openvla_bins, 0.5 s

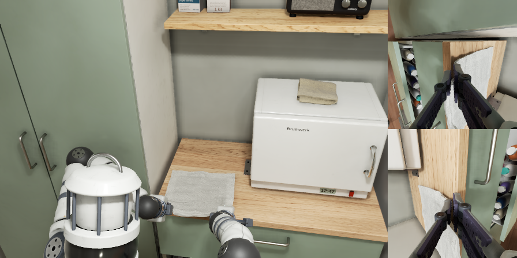R 118 297 1244, 18 13 97, -10 99 -12, 2. L -98 284 1282, 17 23 96, 11 -97 22, 3. Camera 1798, -4 -84 -53

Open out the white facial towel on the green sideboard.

129 123 128 128 128 128 84 128 124 128 128 129 127 86
